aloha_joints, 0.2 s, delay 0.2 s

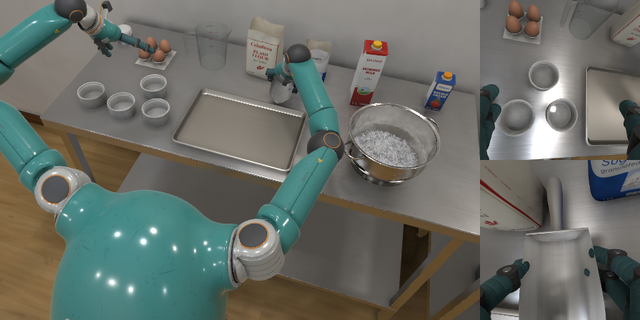R joints 113 46 -59 55 -102 73 -55, 768 -136 960, 47 21 -86, 3 -97 -22, 62, tips 0 -42 145, 12 39 147, -12 34 146. L joints 148 96 -85 103 -74 81 -44, 545 293 1145, 53 -20 -83, 0 -97 24, 126, tips 0 75 145, 12 -74 147, -12 -74 147. Torso joints 371. Camera -303 -300 1866, 60 17 -78, 30 -95 2
[2.575, 1.670, -1.479, 1.791, -1.286, 1.413, -0.776, 1.00, 0.000, 0.075, 0.145, 0.012, -0.074, 0.147, -0.012, -0.074, 0.147, 1.978, 0.802, -1.035, 0.966, -1.774, 1.276, -0.951, 0.49, 0.000, -0.042, 0.145, 0.012, 0.039, 0.147, -0.012, 0.034, 0.146, 0.371]

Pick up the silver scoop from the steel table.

[2.574, 1.670, -1.479, 1.791, -1.286, 1.413, -0.776, 1.00, 0.000, 0.075, 0.145, 0.012, -0.074, 0.147, -0.012, -0.074, 0.147, 2.000, 0.820, -1.028, 0.984, -1.765, 1.306, -0.944, 0.37, 0.000, -0.022, 0.143, 0.012, 0.019, 0.144, -0.012, 0.019, 0.143, 0.371]
